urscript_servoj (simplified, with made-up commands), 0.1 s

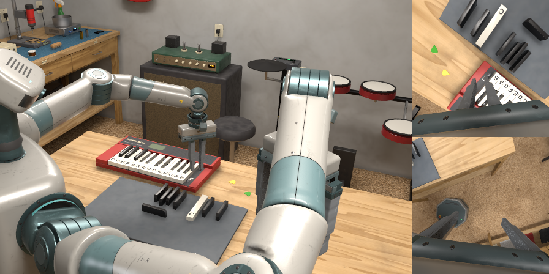R joints 165 72 -128 110 -58 115 -142, 387 -480 1272, 0 0 -100, 0 -100 0, 128. L joints 97 29 -108 67 -79 79 -70, 749 248 944, 0 0 -100, -96 29 0, 23. Torso joints 709. Base. Camera -162 -900 1776, 57 69 -44, 78 -63 2
right: servoj([2.8782, 1.2530, -2.2311, 1.9134, -1.0182, 2.0147, -2.4843])
right: rq_move(0)
left: servoj([1.6925, 0.5045, -1.8828, 1.1741, -1.3753, 1.3800, -1.2265])
left: rq_move(208)
set_torso([0.709])
set_base([0.000, 0.000, 0.0000])

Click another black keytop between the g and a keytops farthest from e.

left: servoj([1.7099, 0.4909, -1.9026, 1.2450, -1.3657, 1.3568, -0.7178])
set_base([0.000, 0.000, 0.0002])
